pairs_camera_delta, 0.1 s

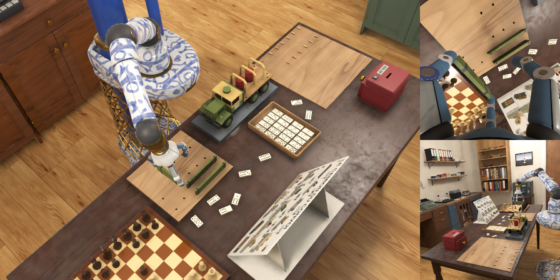R -119 87 1453, 23 43 87, 96 6 -28, 112, tips 0 -71 147, 45 26 148, -59 37 146. Base. Camera 1398, -6 -59 -80

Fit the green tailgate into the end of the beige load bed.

position x=+35 y=-54 z=+24 rotation rx=+0.5 ry=-0.1 rz=-0.2 grip=-16 thumb thumb_x=+1 thumb_y=+9 thumb_z=+1 index index_x=-1 index_y=-1 index_z=+0 middle middle_x=+11 middle_y=-14 middle_z=+1 | base forward=+0 left=+0 turn_left=+0.0
